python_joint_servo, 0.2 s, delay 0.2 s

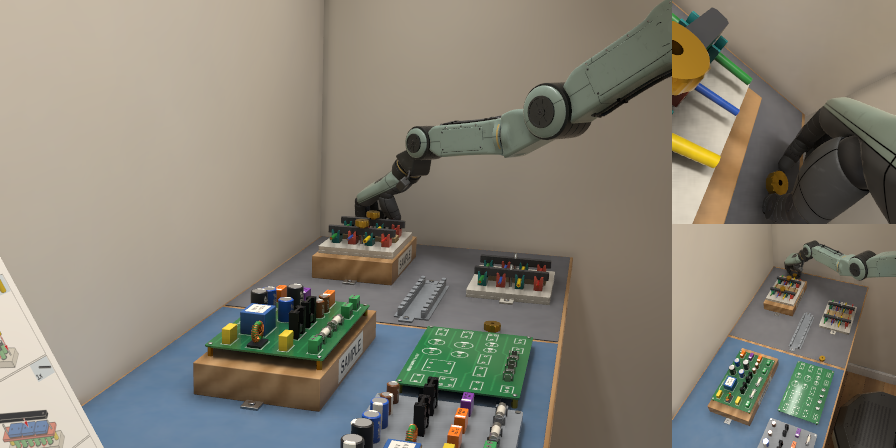R joints 33 50 31 2 -42 -25, 751 -425 870, -5 -23 -97, 97 -23 0, 18, tips 20 30 149, 20 82 150, 8 53 89, -13 49 79. Torso joints 707. Base. Camera 249 1483 1320, 30 -93 -21, -95 -31 2
arm.servo_j([0.574, 0.870, 0.539, 0.035, -0.725, -0.443])
arm.gripper.move(0.018)
arm.move_thumb(0.020, 0.030, 0.149)
arm.move_index(0.020, 0.082, 0.150)
arm.move_middle(0.008, 0.053, 0.089)
arm.move_ring(-0.013, 0.049, 0.079)
torso.move(0.707)
base.move(0.000, 0.000, 0.000)

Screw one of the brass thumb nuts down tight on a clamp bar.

arm.servo_j([0.574, 0.874, 0.528, 0.034, -0.721, -0.443])
arm.gripper.move(0.000)
arm.move_thumb(0.020, 0.039, 0.149)
arm.move_index(0.022, 0.072, 0.151)
